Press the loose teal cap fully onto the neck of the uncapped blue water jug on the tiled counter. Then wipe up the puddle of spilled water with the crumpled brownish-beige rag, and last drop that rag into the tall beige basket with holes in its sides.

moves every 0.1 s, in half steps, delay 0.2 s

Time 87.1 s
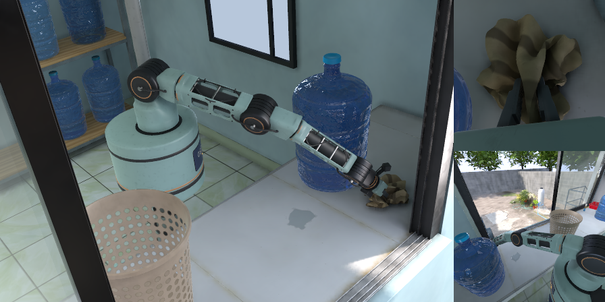C532 R616794620552578536558499419020e507699620

R500498500500500500491
R500498500500500500495
hold
hold
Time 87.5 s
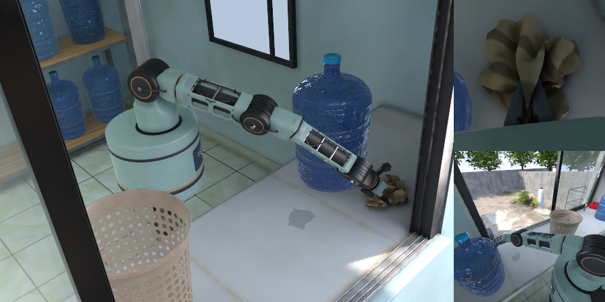C532 R616794620551578536558499419009e507699620

hold
hold
hold
R494476492498500502500
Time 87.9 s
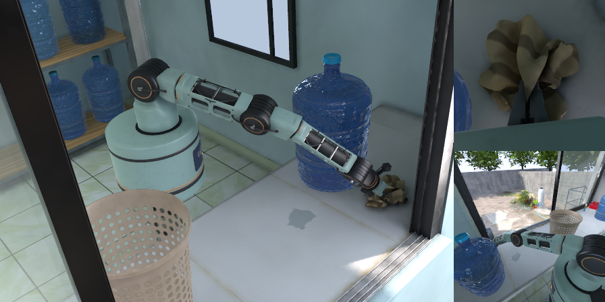C532 R616794620552578536558499419002e507699620

R487450481494498506490
R477416467492498510500
R466396459489496514500
R452388454487496516500
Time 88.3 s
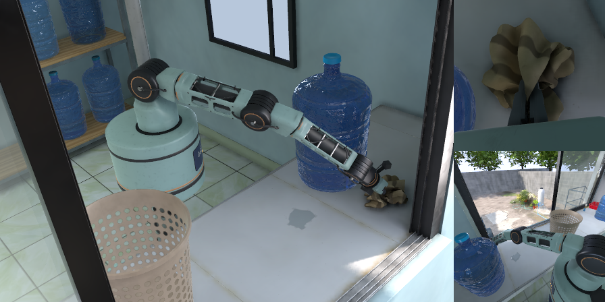C532 R614786617549580534559499419002e508690618

R436388452487494518500
R416398455487494518500e479344485
R400410456487494518500e468348489
R381428461487494518500e462356493
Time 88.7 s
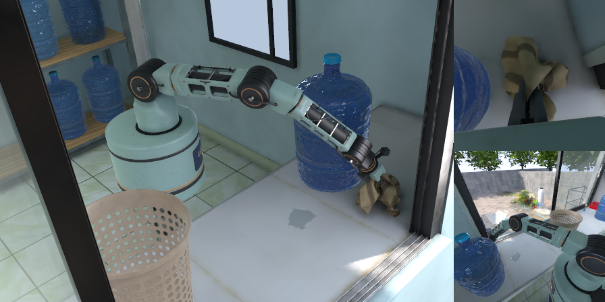C532 R604769610541586529561498421002e506665614

R371444467487494518500
R361462473487494518500
R357476477487494518500
R353488478487494518500
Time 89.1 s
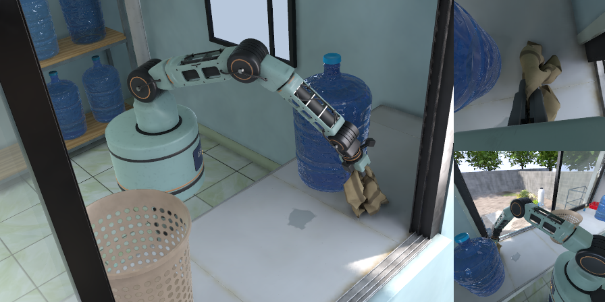C532 R587761605534591525563498422002e500643612

R353496482487494518500
R353504482487494518500
R356514484487494518500
R368532485487496518500
